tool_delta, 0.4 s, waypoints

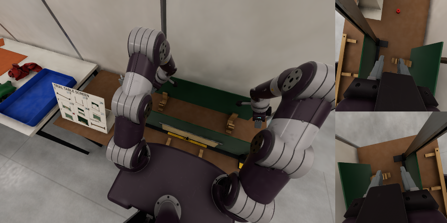R 485 631 305, 43 89 -16, -36 0 -93, 52. L -89 631 531, -42 89 17, 36 0 93, 40. Base. Camera 1689, 0 86 50, 100 0 0

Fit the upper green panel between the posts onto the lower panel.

R505352493498500498500 L527641504502501500512 B500500500
